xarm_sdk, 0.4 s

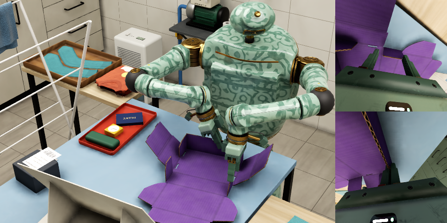R 450 6 52, -1 42 -91, -100 -5 -1, 3. L 612 106 73, 17 0 -99, 98 5 17, 65. Base. Camera 1925 470 1186, -77 -35 -54, -40 92 -2
right.set_servo_cartesian([450.4, 5.8, 52.0, -179.4, 24.9, -87.1])
right.set_gripper_position(21)
left.set_servo_cartesian([612.2, 106.4, 72.8, 170.4, 0.6, 92.7])
left.set_gripper_position(505)
base.move(0.0, 0.0, 0.0)

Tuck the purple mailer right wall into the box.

right.set_servo_cartesian([451.1, 5.9, 45.5, -179.7, 24.8, -86.9])
right.set_gripper_position(3)
left.set_servo_cartesian([572.3, 100.9, 87.9, 177.4, 0.6, 92.8])
left.set_gripper_position(495)
base.move(0.0, -0.1, 0.0)
